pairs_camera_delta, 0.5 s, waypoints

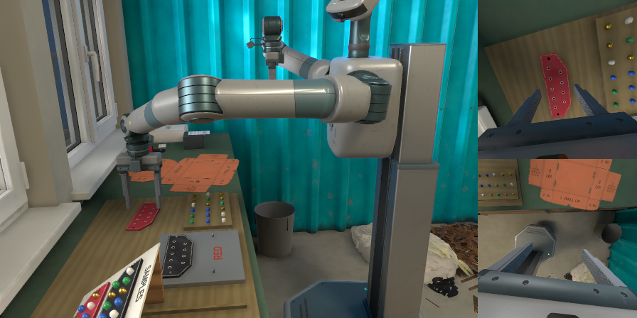R 132 -251 1489, 3 96 29, 10 -30 95, 128. L -301 143 1201, 3 96 29, 100 -2 -4, 85. Base. Camera 537, -3 -96 -29

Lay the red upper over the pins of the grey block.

R: position x=+0 y=+0 z=+0 | L: position x=+1 y=+30 z=+6 | base forward=+0 left=+0 turn_left=+0.0
